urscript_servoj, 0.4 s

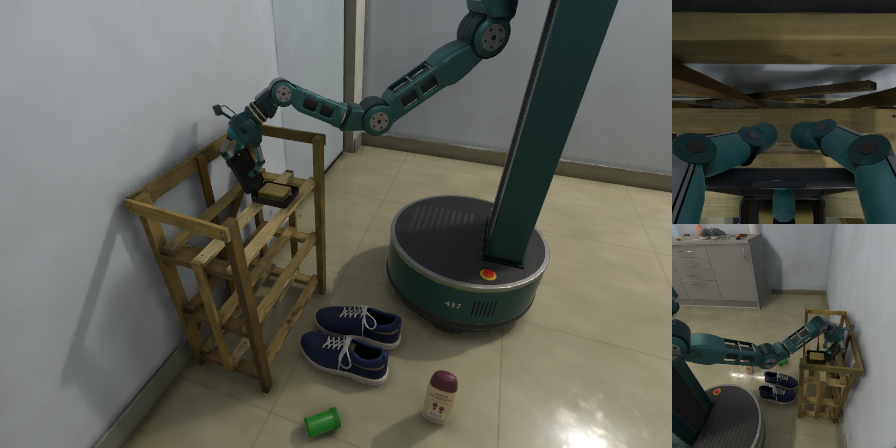R joints -32 49 67 9 -59 143, 662 346 571, 44 0 -90, -45 -87 -22, 38, tips 0 -14 152, 13 7 153, -46 27 152. Torso joints 245. Camera 42 1165 1063, 29 -76 -58, -93 -36 0
servoj([-0.5644, 0.8547, 1.1617, 0.1628, -1.0378, 2.5000])
rq_move(189)
set_thumb([0.000, -0.014, 0.152])
set_index([0.013, 0.007, 0.153])
set_middle([-0.046, 0.027, 0.152])
set_torso([0.245])

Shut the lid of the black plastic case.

servoj([-0.6353, 0.6488, 1.4572, 0.0100, -0.8992, 2.4729])
set_index([0.012, 0.007, 0.153])
set_middle([-0.046, 0.027, 0.153])
